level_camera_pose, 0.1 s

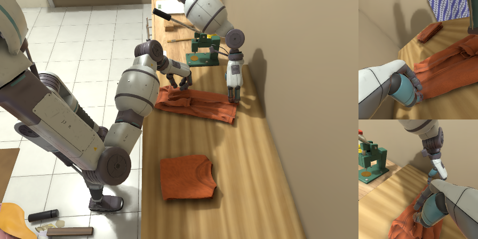R -2 855 845, -1 100 9, 100 1 7, 7, tips 22 43 153, 30 70 155, 6 70 155. L 240 899 813, 11 99 -5, -3 5 100, 6, tips 21 -44 153, 30 -71 155, 6 -71 155. Base. Camera 922, 0 80 60, 100 0 0
R499714461499600509600501507007t500500500i500500500m500500500 L560725453511599495497505600006t500500500i500500500m500500500 B500500500

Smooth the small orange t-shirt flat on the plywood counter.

R498716465498600510599501511000t501508498i500494498m500497498 L560726453511599495497505600008t500500501i500499500m499500500
